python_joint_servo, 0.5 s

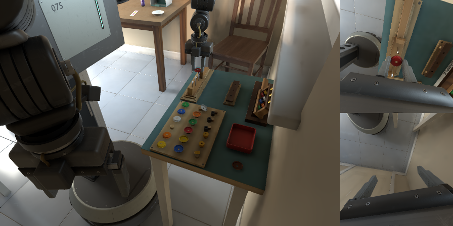R joints 131 47 -126 110 -77 24 -150, 480 -369 272, 0 0 -100, 88 47 0, 110. L joints 103 55 -121 132 -70 -7 78, 377 348 90, 0 -1 -100, 100 7 0, 31. Torso joints 691. Camera 696 -455 588, -39 64 -66, 88 48 -5
right.servo_j([2.292, 0.814, -2.199, 1.928, -1.339, 0.420, -2.616])
right.gripper.move(0.110)
left.servo_j([1.806, 0.968, -2.106, 2.308, -1.220, -0.121, 1.353])
left.gripper.move(0.031)
torso.move(0.691)

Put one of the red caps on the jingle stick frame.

right.servo_j([2.293, 0.813, -2.199, 1.929, -1.340, 0.420, -2.615])
left.servo_j([1.786, 1.014, -2.118, 2.280, -1.219, -0.144, 1.288])
left.gripper.move(0.000)
